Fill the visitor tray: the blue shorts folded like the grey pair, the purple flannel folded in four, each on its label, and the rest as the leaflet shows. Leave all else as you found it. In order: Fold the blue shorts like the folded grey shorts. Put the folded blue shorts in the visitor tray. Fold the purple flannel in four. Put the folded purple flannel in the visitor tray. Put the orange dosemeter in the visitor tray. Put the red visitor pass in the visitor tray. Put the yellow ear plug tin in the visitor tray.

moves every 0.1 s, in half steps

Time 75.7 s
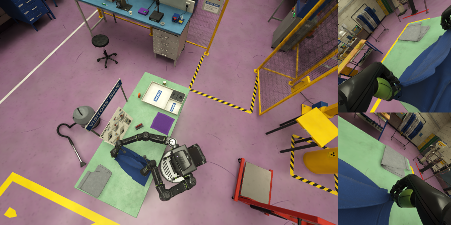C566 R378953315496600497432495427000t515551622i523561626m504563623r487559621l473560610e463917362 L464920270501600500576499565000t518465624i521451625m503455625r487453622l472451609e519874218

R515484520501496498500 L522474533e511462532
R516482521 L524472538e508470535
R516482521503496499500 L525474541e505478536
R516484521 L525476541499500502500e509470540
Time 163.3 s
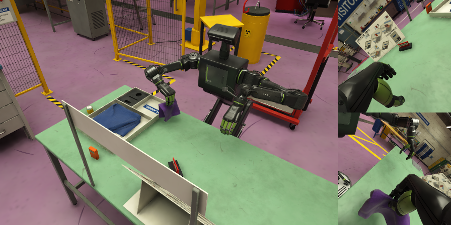C539 R498724558511599490576485437006t514527624i521548625m503548626r487549622l472548609e465716640 L575722494500600500564500577063t515492625i521414626m504414626r488414621l473412609e666690512

R474502549495500493500
R470504548495500493500m503488493
R468506548493500493500
R467510545493500491500
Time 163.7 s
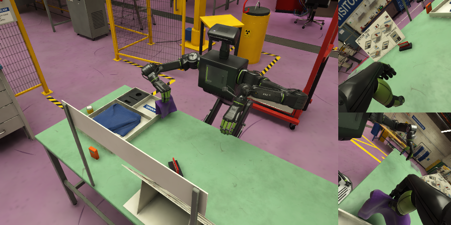C539 R492725568516598486575479438006t514528624i521548625m502549626r487549622l472548609e465718653 L575722494500600500564500577063t515492625i521414626m504414626r488414621l473412609e666690512

R465514541493500491500
R463516541495500493500e506500552
R466516539495500493500e506496550
R464516539493500491500
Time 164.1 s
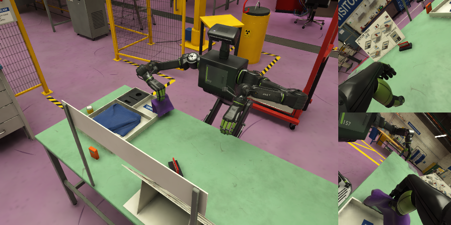C539 R485729576522596482574471439006t514528624i521549625m502549627r487549622l472548609e467719664 L575722494500600500564500577063t515492625i521414626m504414626r488414621l473412609e666690512

R464518537493500491500
R464520537495500493500
R464520535
R464520535498500498500
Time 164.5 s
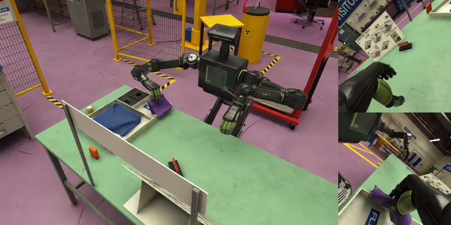C539 R477733584527594478572465440006t514528624i521549625m502549627r487549622l472548609e469719672 L575722494500600500564500577063t515492625i521414626m504414626r488414621l473412609e666690512

R464522533498500498500
R465524531498500498500
R467524529
R472522524498500498500
